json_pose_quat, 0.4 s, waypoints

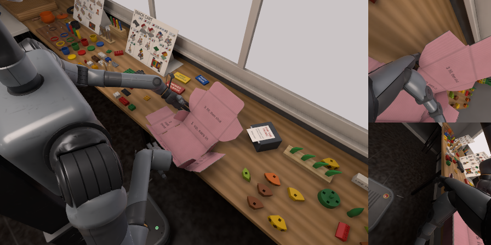R 277 -33 830, 10 -6 -99, 14 99 -4, 96, tips 17 -36 107, 32 130 106, 6 132 107, -20 131 104. L 567 74 903, 3 -100 -5, -53 -6 85, 96, tips 17 36 107, 32 -130 106, 6 -131 107, -21 -131 104. Base. Camera 95 -462 1710, 39 48 -79, 78 -63 0
{"right": {"position": [0.277, -0.033, 0.830], "rotation": [0.053, 0.069, 0.996, -0.025], "gripper": 0.096, "thumb": [0.017, -0.036, 0.107], "index": [0.032, 0.130, 0.106], "middle": [0.006, 0.132, 0.107], "ring": [-0.020, 0.131, 0.104]}, "left": {"position": [0.567, 0.074, 0.903], "rotation": [0.658, 0.701, -0.190, 0.201], "gripper": 0.096, "thumb": [0.017, 0.036, 0.107], "index": [0.032, -0.130, 0.106], "middle": [0.006, -0.131, 0.107], "ring": [-0.021, -0.131, 0.104]}, "base": [0.000, 0.000, 0.000]}

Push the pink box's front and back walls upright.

{"right": {"position": [0.290, -0.010, 0.832], "thumb": [0.017, -0.037, 0.106], "ring": [-0.021, 0.131, 0.103]}, "left": {"position": [0.551, 0.075, 0.901], "rotation": [0.661, 0.689, -0.234, 0.184], "thumb": [0.017, 0.037, 0.105], "middle": [0.006, -0.132, 0.107]}}
